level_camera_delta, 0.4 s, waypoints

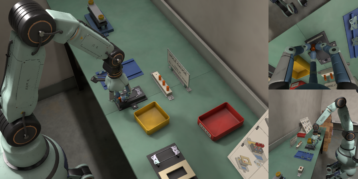R -146 1037 847, 1 100 1, 56 -1 83, 16, tips 0 -17 146, 13 8 146, -13 8 146. Base. Camera 1940, -6 76 65, 100 8 0

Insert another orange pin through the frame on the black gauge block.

R509479506500499500503t500500500i502501500m498501500 B500500500
